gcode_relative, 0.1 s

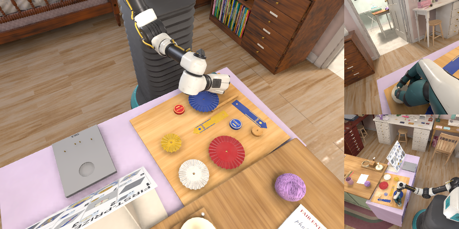R 501 27 45, -58 50 -64, 65 76 0, 0, tips 15 38 124, 16 55 126, 6 44 70, -10 41 63, -21 39 57. Base. Camera 946 -437 693, -49 26 -84, 49 87 -2

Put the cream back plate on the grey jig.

G91 G1 X0.2 Y0.2 Z7.9 A0.0 B0.0 C0.0 S0.1
